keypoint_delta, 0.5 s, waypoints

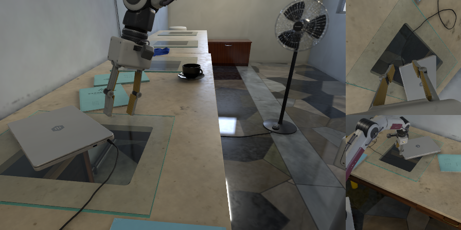R -146 248 558, -27 95 -15, -69 -29 -66, 60. Camera 379, -1 44 90, 100 2 0

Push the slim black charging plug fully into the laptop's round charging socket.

done
